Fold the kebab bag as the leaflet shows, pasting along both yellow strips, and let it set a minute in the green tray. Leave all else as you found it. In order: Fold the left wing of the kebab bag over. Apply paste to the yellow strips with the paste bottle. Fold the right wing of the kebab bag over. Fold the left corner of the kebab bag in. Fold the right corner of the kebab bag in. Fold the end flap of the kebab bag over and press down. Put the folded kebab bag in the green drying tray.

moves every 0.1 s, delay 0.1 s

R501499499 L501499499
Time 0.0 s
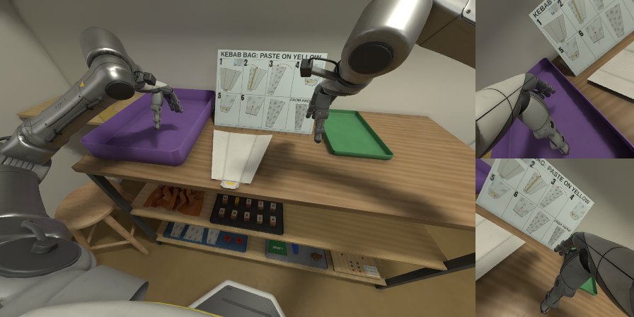C544 R553559345500600500526500597104t509490633i525612635m507613635r489613631e625525288 L441570375500600500474500403104t509510633i525388635m506387635r489387631e370567310 E515544

E489500
E464501
E432501
E407502
E401502
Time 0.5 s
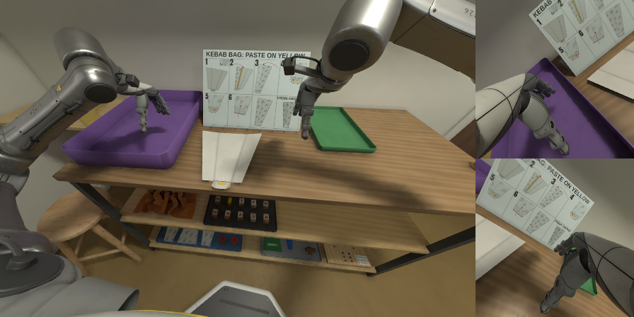C544 R527559353500600500505500600104t509490633i525612635m507613635r489613631e610525313 L411570359500600500495500400104t509510633i525388635m506387635r489387631e356567281 E503544

E418502
hold
hold
hold
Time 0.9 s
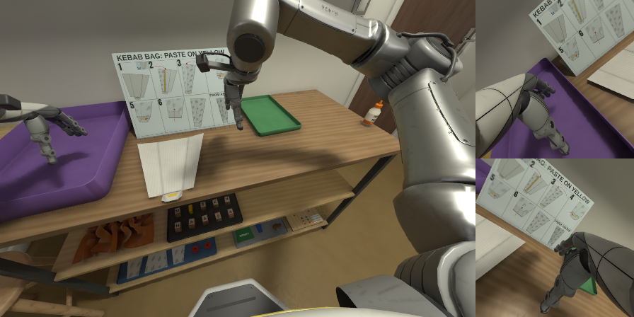C544 R492559356500600500478500597104t509490633i525612635m507613635r489613631e583525340 L379570330500600500523500403104t509510633i525388635m506387635r489387631e347567240 E487544

hold
hold
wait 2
Lt500498500i500499499
Lt502485504i501493497m500493499r500498500
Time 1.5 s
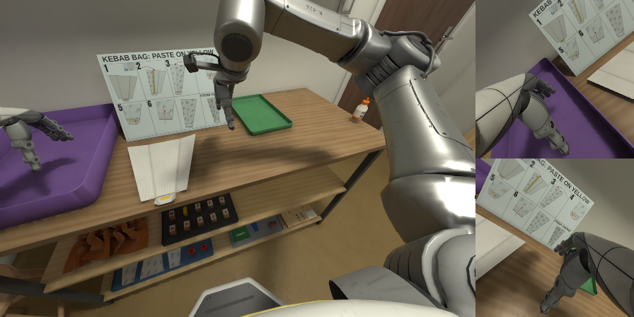C544 R491559356500600500477500597104t509490633i525612635m507613635r489613631e582525341 L378570329500600500523500403104t509509633i525388635m506387635r489387631e347567239 E486544

Lt508446503i502476488m499478496r498488496
Lt515413487i503463476m499460485r496472487
Lt518410469i503468474m498463482r494468482
Lt514437464m499477486r494473480
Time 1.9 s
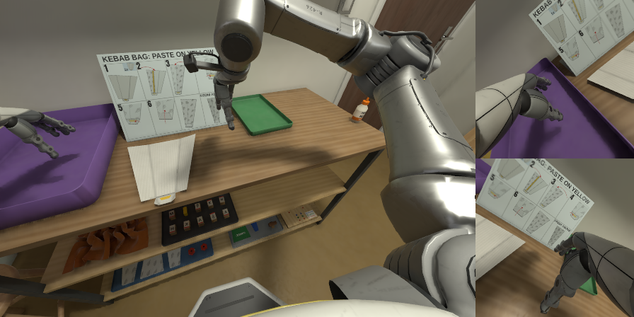C544 R491559356500600500477500597104t509490633i525612635m507613635r489613631e582525341 L378570329500600500523500403060t523426626i528352613m505348622r485360619e347567239 E486544

Lm499487489r496485487
Lt502493494i500501500r498492492
Lt500499498i501502502m500516511r500503503
Lt499506502i502515512m500575523r503546524
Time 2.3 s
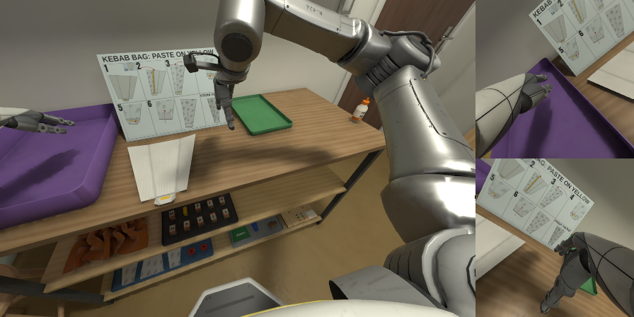C544 R491559356500600500477500597104t509490633i525612635m507613635r489613631e582525341 L378570329500600500523500403032t530399605i529353614m505349623r481349610e347567239 E486544

Lt498512498i503519514m501613487r507599508
Lt498514498i502522513m501591445r508604457
Lt499509495i501515507m501541438r505562437
Lt499509496i500511504
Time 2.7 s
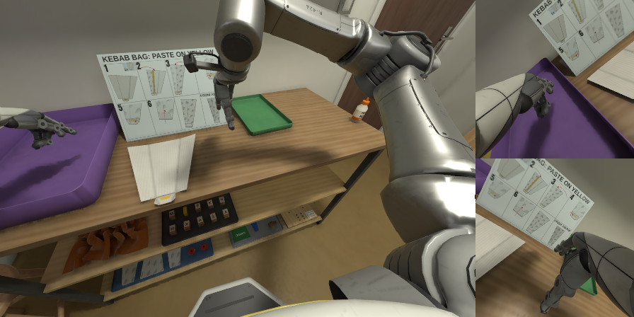C544 R491559356500600500477500597104t509490633i525612635m507613635r489613631e582525341 L378570329500600500523500403000t528406608i531374629m506456580r489461581e347567239 E486544

Lt499509495i500510504
Li501501500m500500496r500499494
Rt500501500i500502499
Rt502515504i500507497m500507499r500502499 Lr500499497
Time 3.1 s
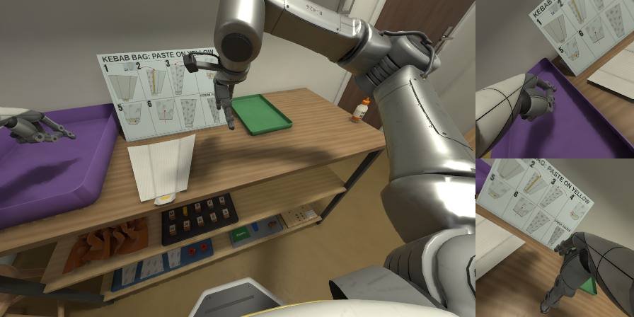C544 R491559356500600500477500597104t509490633i525612635m507613635r489613631e582525341 L378570329500600500523500403000t527415603i530385634m506457570r490460565e347567239 E486544

Rt509554503i502524488m499522496r498512496 Lt500501499
Rt515587487i503536476m499540485r496528487 Li500496498
Rt518590469i503532474m498536482r494533482
Rt514563464m499523486r495522486
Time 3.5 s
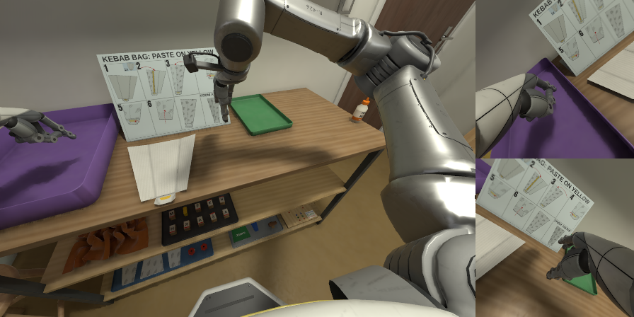C544 R491559356500600500477500597060t523574626i528648613m505651622r485641619e582525341 L378570329500600500523500403000t527416602i530385634m505457569r490459564e347567239 E486544

Ri501507492m499513489r497511491 Li501496498
Rt502506494i501501499r499506495
Rt500501498i501494507m500484511r500498502 Li501496498
Rt499494502i502484515m500425522r502454521
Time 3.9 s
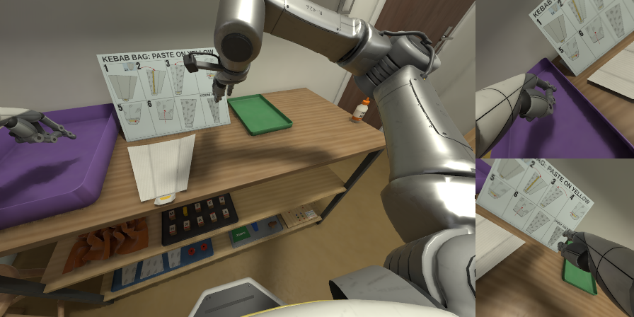C544 R491559356500600500477500597038t530601604i529653607m505659616r482652611e582525341 L378570329500600500523500403000t527416602i531385634m505457569r490459564e347567239 E486544

Rt498488499i502471522m501387487r506401502
Rt498487498i502477516m501409445r507400453
Rt498487502i501486508m501459438r505442434
Rt499494500i500491504r502488454
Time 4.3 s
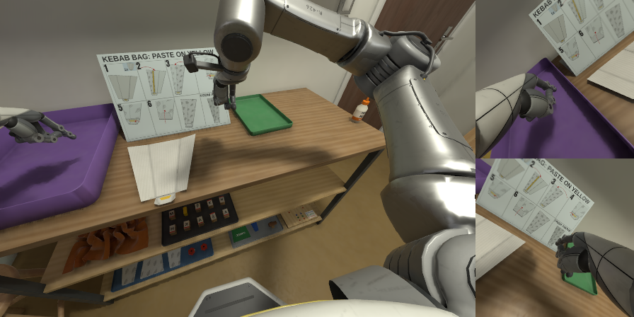C544 R491559356500600500477500597000t528589602i532625628m506543580r489539579e582525341 L378570329500600500523500403000t527416602i531386634m505457569r490459564e347567239 E486544

Rt499497500r500501485
Rt500500497r500501496
R501499499t500499499m500500498 L501498499
R501496499t500499500m500500498e500497500 L501495499e500497501
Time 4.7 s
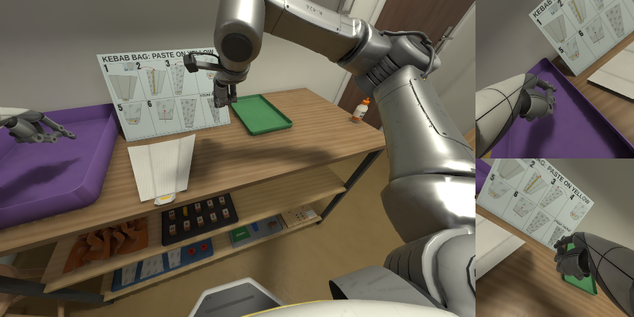C544 R491559356500600500477500597000t527586601i531619631m506543571r489541564e582525341 L378570329500600500523500403000t527416602i531386634m505457569r490459564e347567239 E486544

R501490499e500492500 L501489499e500491501
R501484499e500486501 L501483499e500486502
R501479499e500482501 L501479499e501481502
R501475499e499478501 L501475499e500478502
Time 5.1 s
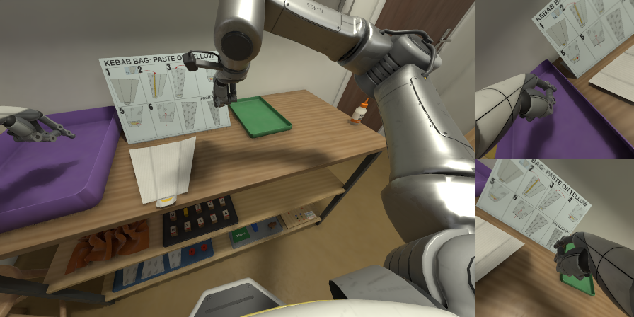C544 R491559356500600500477500597000t527585601i531619631m505543570r489541563e582526341 L378570329500600500523500403000t527416602i531386634m505457569r490459564e347568239 E486544

R501471499e499476500 L501471499e500475503
R501473499e499477500 L501472499e500476503
R502477499e500479500 L502476499e500478502
R502480499e500481501 L502480499e501481502
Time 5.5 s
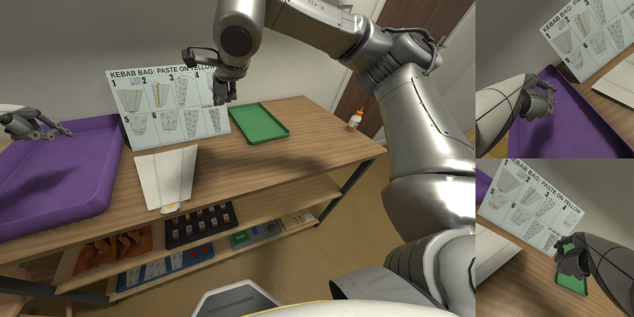C544 R491557356500600500477500597000t527585601i531619631m505543570r489541563e582524340 L378568329500600500523500403000t527416602i531386634m505457569r490459564e347565239 E486544

R501477500e500479501 L501477499e501479502
R501476499e499478501 L501475499e500477502
R501475499e500478500 L501475499e500477502
R502479499e500481500 L502479499e500481502
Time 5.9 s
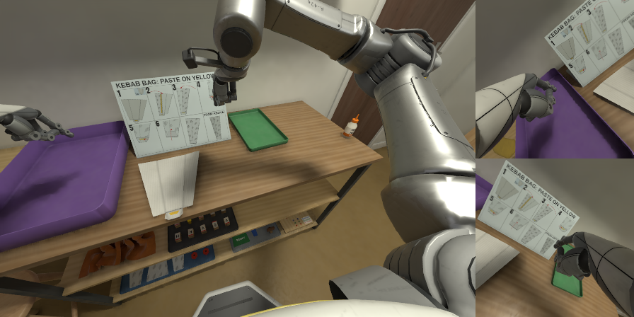C544 R491557356500600500477500597000t527585601i531619631m505543570r489541563e582525340 L378568329500600500523500403000t527416602i531386634m505457569r490459564e347566239 E486544

R502481499e500483501 L501481499e501482502
R501480499e500481501 L501479500e501480502
R501477499e499479501 L501477499e501478502
R501475499e500478500 L502475499e500477502
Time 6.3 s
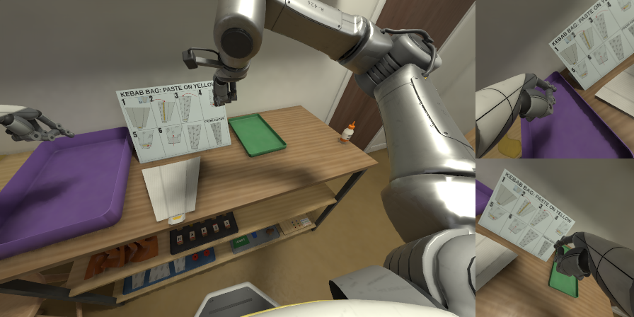C544 R491558356500600500477500597000t527585601i531619631m505543570r489541563e582524340 L378569329500600500523500403000t527416602i531386634m505457569r490459564e347566239 E486544

R501478499e500480500 L502477499e500480502
R501480499e500482500 L501479499e501482503
R502482500e500483501 L501481499e501483502
R502478500e500481501 L501478499e501480502
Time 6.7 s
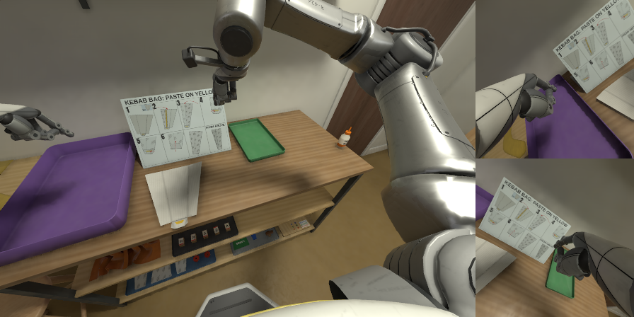C544 R491557356500600500477500597000t527585601i531619631m505543570r489541563e582524340 L378568329500600500523500403000t527416602i531386634m505457569r490459564e347565239 E486544

R501477499e500479501 L502476499e500478502
R501477498e499479500 L501477499e500478502
R501481498e500482500 L501481499e500482502
R502486499e500486501 L501485499e501486501
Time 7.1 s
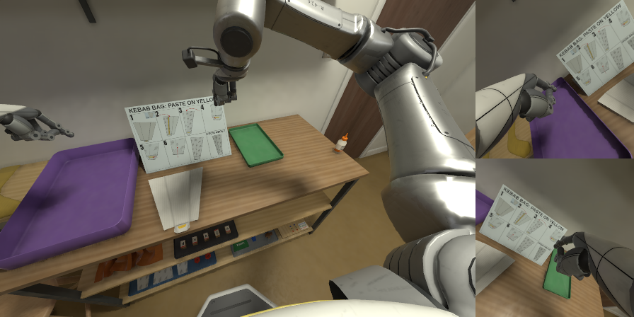C544 R491557356500600500477500597000t527585601i531619631m505543570r489541563e582523340 L378568329500600500523500403000t527416602i531386634m505457569r490459564e347565239 E486544

R502492500e500491502 L502491499e501491500
L502496499
R501499499
hold
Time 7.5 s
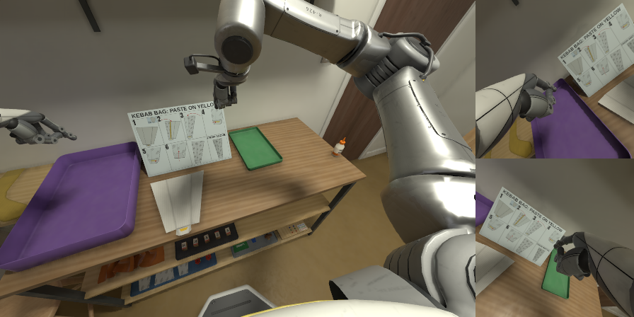C544 R491560356500600500477500597000t527585601i531619631m505543570r489541563e582525341 L378571329500600500523500403000t527416602i531386634m505457569r490459564e347567238 E486544

hold
hold
L501498499 B497499502
B488494507
B475486515
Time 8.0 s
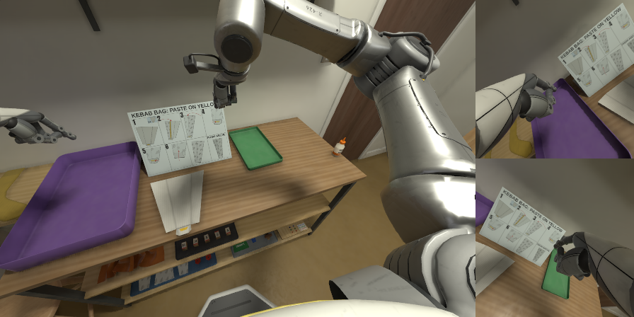C544 R491560356500600500477500597000t527585601i531619631m505543570r489541563e583525339 L378570329500600499523499403000t527416602i531386634m505457569r490459564e348567236 E486544

B463479522
B453474528
B448471531
B449471531
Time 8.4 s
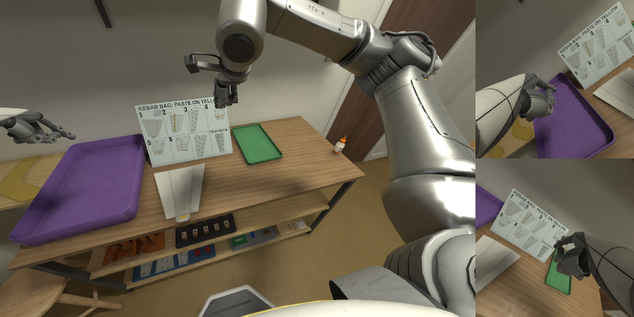C544 R491559355500600500477500597000t527585601i531619631m505543570r489541563e584525338 L379570328500600500523500403000t527416602i531386634m505457569r490459564e349566233 E486544

B455475528
B463480523
B475487515
hold
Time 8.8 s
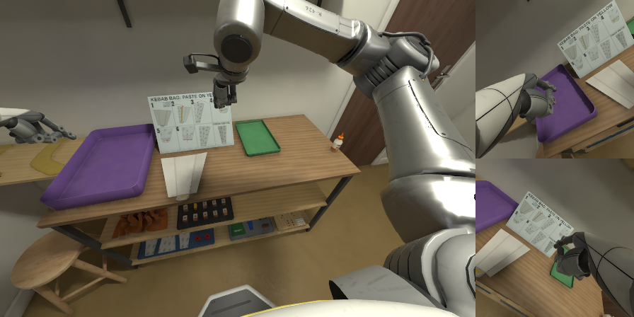C544 R491559356500600500477500597000t527585601i531619631m505543570r489541563e581525341 L378570330500600500523500403000t527416602i531386634m505457569r490459564e347567238 E486544

hold
hold
hold
hold
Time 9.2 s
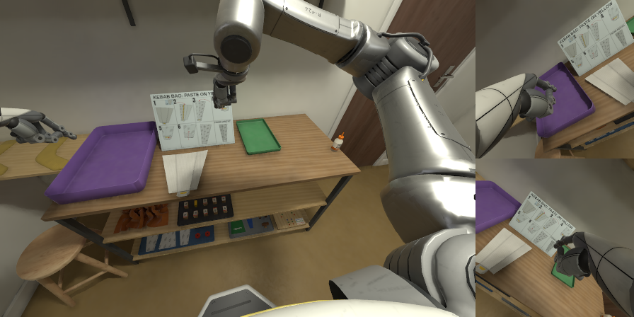C544 R491560356500600499477501597000t527585601i531619631m505543570r489541563e582525340 L378571329501600499523499403000t527416602i531386634m505457569r490459564e348567238 E486544

hold
hold
hold
hold
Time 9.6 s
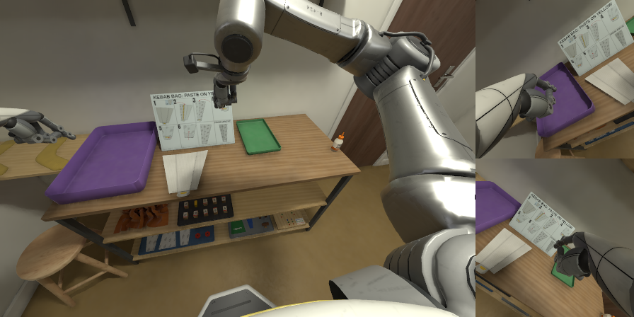C544 R491559356500600500477500597000t527585601i531619631m505543570r489541563e582525341 L378570329500600500523500403000t527416602i531386634m505457569r490459564e347567238 E486544

R501500499 L501499499
R500501496498500502500
R496503492495501504500
R491507489491502507500e498506502
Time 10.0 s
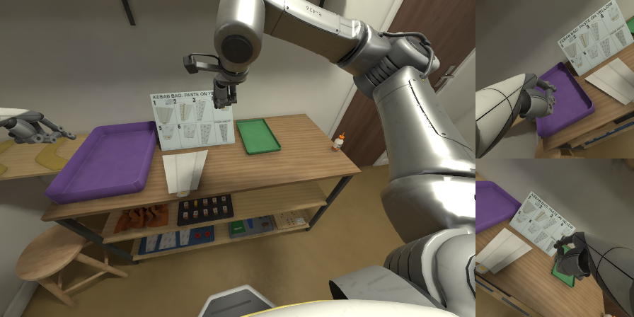C544 R490560354498600497477503597000t527585601i531619631m505543570r489541563e582526341 L378570329500600500523500403000t527416602i531386634m505457569r490459564e347567238 E486544

R486510486487503510500e498510503
R483511481482505513500e499513503
R480511477477507515500e499518504
R477509474473509517500e499520504
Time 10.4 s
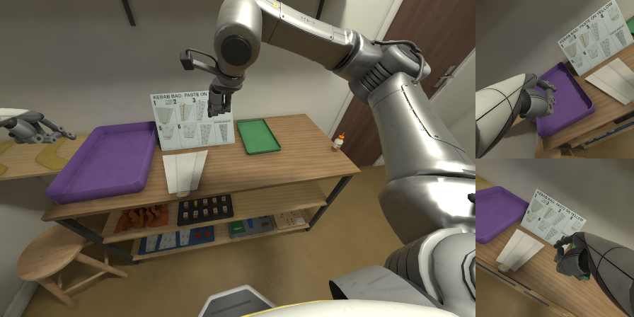C544 R483564348484596478481518596000t527585601i531619631m505543570r489541563e581530342 L378570329500600500523500403000t527416602i531386634m505457569r490459564e347567238 E486544

R473505471468512519500e498525505
R470500470463515520500e497529505
R468493472457518521500e498532504
R468486478452522520500e499534503
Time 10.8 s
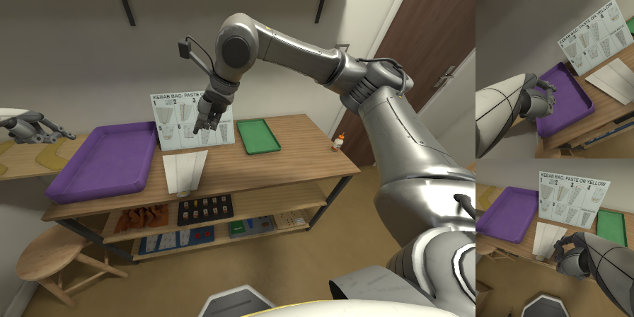C544 R470565335454570445487557582000t527585601i531619631m505543570r489541563e580541344 L378570329500600500523500403000t527416602i531386634m505457569r490459564e347567238 E486544

R468478488446526519500e499537502
R470471501440529517500e498539501
R473469517434531515500e499543499
R477470535429532513500e500545497
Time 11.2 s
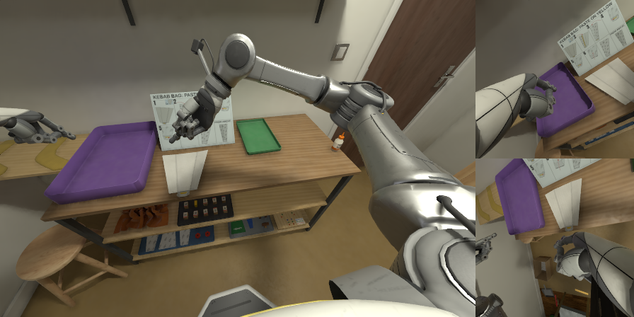C544 R453550333417496444488599512000t527585601i531619631m505543570r489541563e579554344 L378570329500600500523500403000t527416602i531386634m505457569r490459564e347567238 E486544

R483476552425532511500e500546495
R490484564422529508500e498544494
R495490569423524507500e496538494
R499495568425519507500e493531495
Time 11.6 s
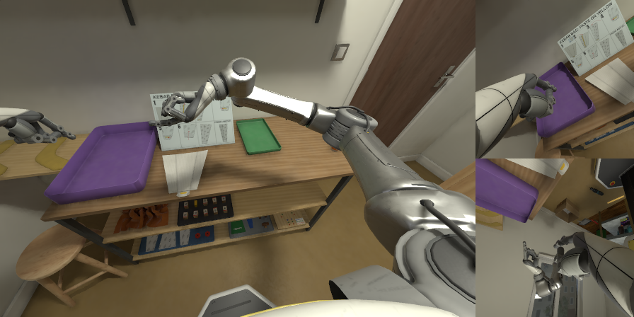C544 R447542356408460502469569435000t527585601i531619631m505543570r489541563e579569343 L378570329500600500523500403000t527416602i531386634m505457569r490459564e347567238 E486544

R500499564429514507500e491525496
R501505561431511506500e490519497
R501515559430509506500e489517498
R501526555430507506500e489516498
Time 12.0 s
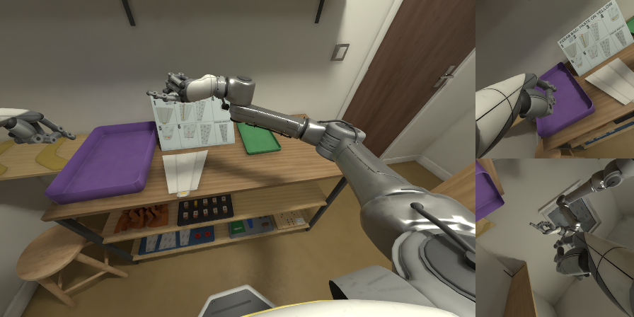C544 R447543385416483551452483414000t527585601i531619631m505543570r489541563e575576342 L378570329500600500523500403000t527416602i531386634m505457569r490459564e347567238 E486544

R500538550430505506500e488516498
R499546543430504506500e487515498
R498551534431503506500e487514498
R494555524433503505500e486513498
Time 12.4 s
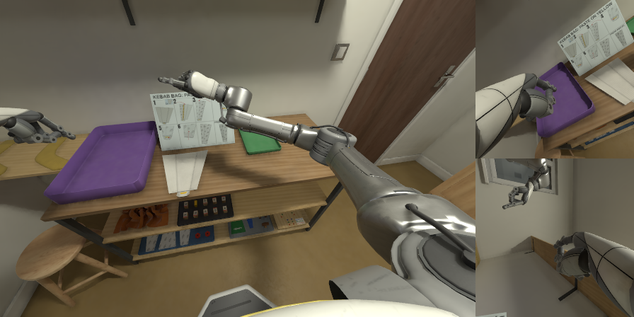C544 R446565406417535544454413481000t527585601i531619631m505543570r489541563e571580341 L378570329500600500523500403000t527416602i531386634m505457569r490459564e347567238 E486544

R485562517435504499500
R476566510444506487500
R475563506460507476500
R481554501474507470500
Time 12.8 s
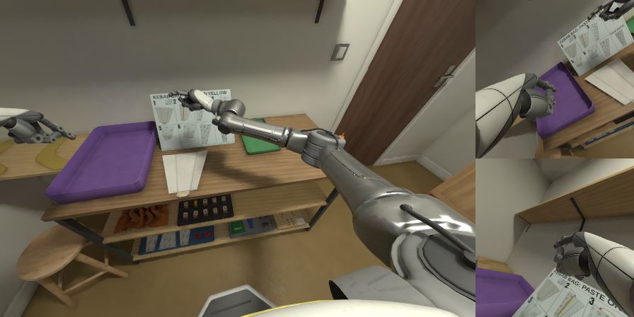C544 R439589410424563512447428545000t527585601i531619631m505543570r489541563e561580342 L378570329500600500523500403000t527416602i531386634m505457569r490459564e347567238 E486544

R490544498481506468500
R498537496484506468500e463477505
R504529494487506470500e464478504
R508524492488507471500e465481501
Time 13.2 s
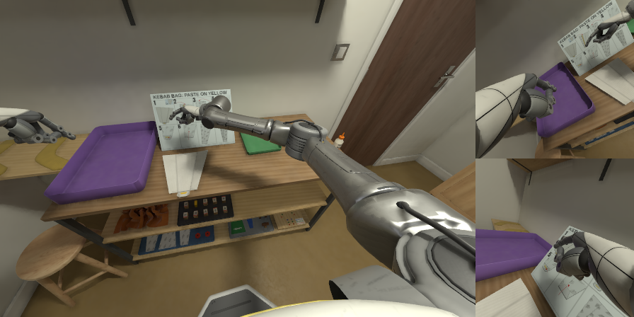C544 R436609409457590495430470565000t527585601i531619631m505543570r489541563e548573344 L378570329500600500523500403000t527416602i531386634m505457569r490459564e347567238 E486544

R511517490490507473500e468482500
R513512489491506476500
R514507489492506478500
R515503490493505480500
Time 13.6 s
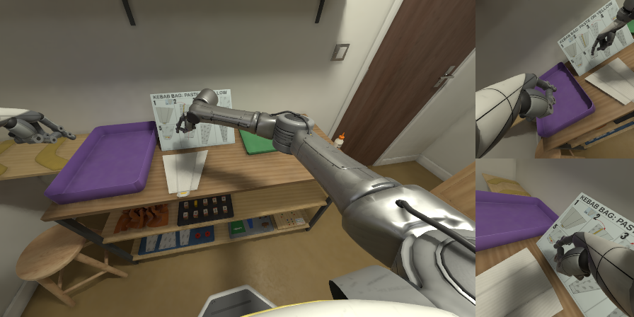C544 R443617404493598482433509574000t527585601i531619631m505543570r489541563e538566344 L379570329500600500523500403000t527416602i531386634m505457569r490459564e347567238 E486544

R514500489494505482500
R513498491495504485500
R511497492496503487500
R509497493497503490500e482496496
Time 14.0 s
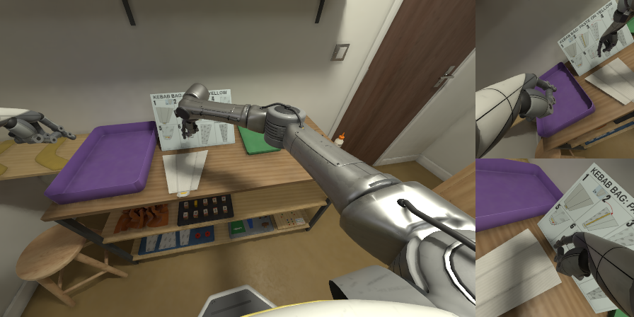C544 R448618400511596475441527576000t527585601i531619631m505543570r489541563e531560344 L379570329500600500523500403000t527416602i531386634m505457569r490459564e347567238 E486544

R507496495499502493500
R505498496499501496500
R503498497
R502499498500500499500
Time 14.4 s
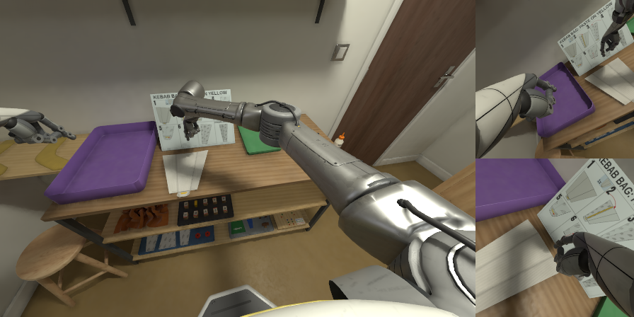C544 R451617399519594472446534577000t527585601i531619631m505543570r489541563e529560343 L379570329500600500523500403000t527416602i531386634m505457569r490459564e347567238 E486544

hold
hold
hold
hold
hold
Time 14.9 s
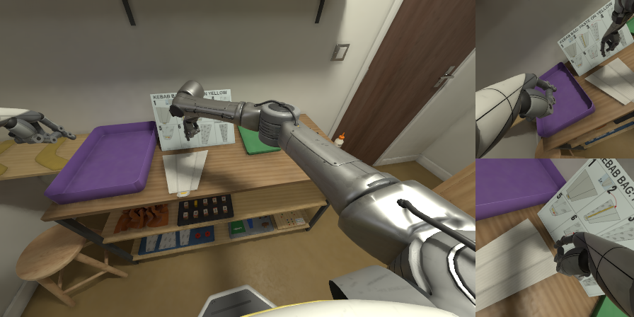C544 R451617399520594472446534577000t527585601i531619631m505543570r489541563e529560343 L379570329500600500523500403000t527416602i531386634m505457569r490459564e347567238 E486544

R503498497
hold
hold
hold
hold
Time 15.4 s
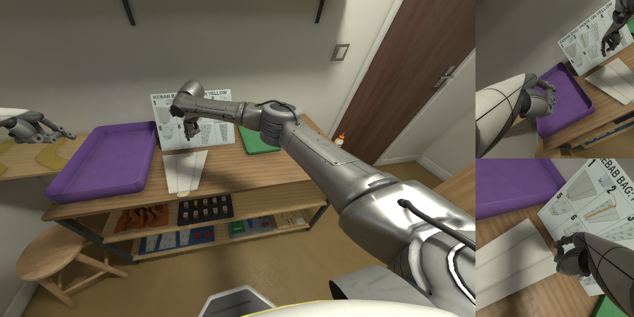C544 R451617398520594472446534577000t527585601i531619631m505543570r489541563e530560344 L379570329500600500523500403000t527416602i531386634m505457569r490459564e347567238 E486544

R501506499 L510512505500497498500
R502514499 L520526512500493496500
R502524499 L530541519499489495500
R502529499 L536550524499486494500
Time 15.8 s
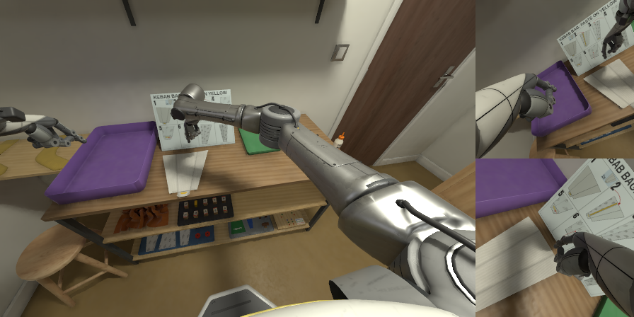C544 R451622399520594472446534577000t527585601i531619631m505543570r489541563e529563343 L385580333505600499532498405000t527416602i531386634m505457569r490459564e350573244 E486544

R502533499 L539555525500485493500
R503533499 L537554524500486493500
R502531498 L535553522500487493500
R502527498 L532553521500488494500
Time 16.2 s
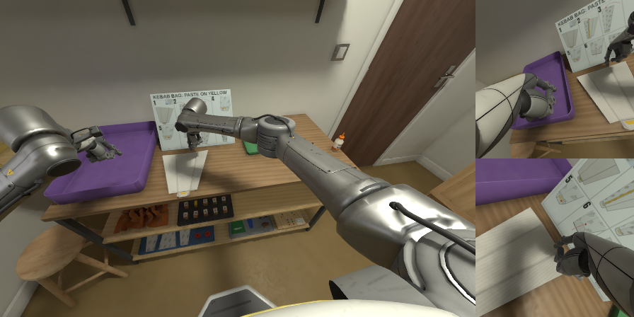C544 R451637398520594472446534577000t527585601i531619631m505543570r489541563e528570341 L402605344517599500552491415000t527416602i531386634m505457569r490459564e359589255 E486544

R501521498 L531554521500488494500
R501514498 L529555521500488495500
R502510497 L527553520500489495500
R504510496 L525548517501490495500
